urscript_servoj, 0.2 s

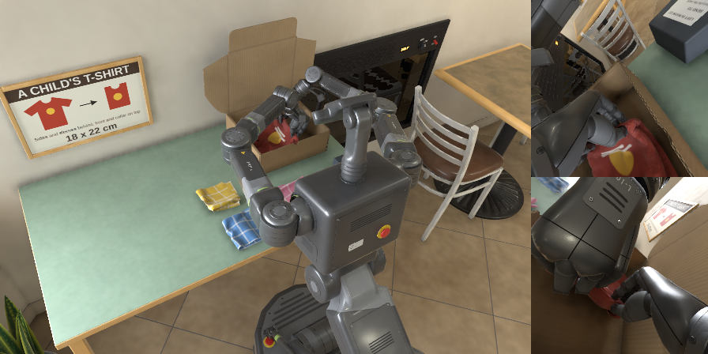R joints 90 33 -76 55 118 -70 -70, 646 -166 77, 12 14 -98, 11 98 15, 2, tips 15 34 125, 25 50 126, 3 52 127, -13 48 122, -28 49 110. L joints 98 -4 -86 62 94 -64 -26, 534 -165 77, 12 14 -98, -4 99 14, 2, tips 15 -34 125, 23 -51 126, 3 -51 126, -13 -48 122, -27 -49 109. Torso joints 197. Base. Camera -522 639 1157, 59 -38 -71, -50 -87 4
servoj([1.5779, 0.5773, -1.3195, 0.9652, 2.0663, -1.2179, -1.2271]) # right
rq_move(249) # right
set_thumb([0.015, 0.034, 0.125]) # right
set_index([0.025, 0.050, 0.126]) # right
set_middle([0.003, 0.052, 0.127]) # right
set_ring([-0.013, 0.048, 0.122]) # right
set_little([-0.028, 0.049, 0.110]) # right
servoj([1.7109, -0.0704, -1.5045, 1.0760, 1.6405, -1.1167, -0.4586]) # left
rq_move(250) # left
set_thumb([0.015, -0.034, 0.125]) # left
set_index([0.023, -0.051, 0.126]) # left
set_middle([0.003, -0.051, 0.126]) # left
set_ring([-0.013, -0.048, 0.122]) # left
set_little([-0.027, -0.049, 0.109]) # left
set_torso([0.197])
set_base([0.000, 0.000, 0.0000])

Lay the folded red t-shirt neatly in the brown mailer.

servoj([1.5797, 0.5768, -1.3267, 0.9604, 2.0555, -1.2245, -1.2273]) # right
rq_move(255) # right
set_thumb([0.017, 0.058, 0.116]) # right
set_index([0.020, 0.036, 0.121]) # right
set_middle([0.005, 0.044, 0.123]) # right
servoj([1.7013, -0.0803, -1.5024, 1.0636, 1.6377, -1.1063, -0.4639]) # left
rq_move(255) # left
set_thumb([0.018, -0.056, 0.117]) # left
set_index([0.020, -0.039, 0.121]) # left
set_middle([0.004, -0.044, 0.122]) # left
